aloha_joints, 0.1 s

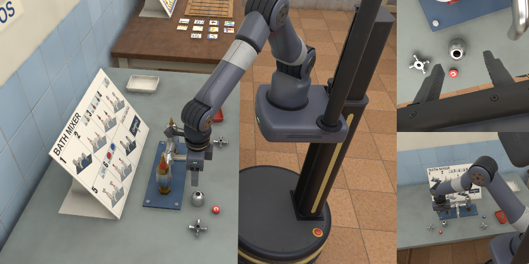R joints -49 50 71 0 59 55, 413 399 937, 0 0 -100, -11 -99 0, 61. Torso joints 549. Base. Camera 429 1111 1732, -2 -75 -66, -100 1 2
[-0.847, 0.873, 1.243, -0.005, 1.026, 0.957, 0.55, 0.549, 0.000, 0.000, 0.000]

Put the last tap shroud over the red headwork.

[-0.871, 0.946, 1.232, -0.001, 0.959, 0.978, 0.55, 0.549, 0.000, 0.000, 0.000]
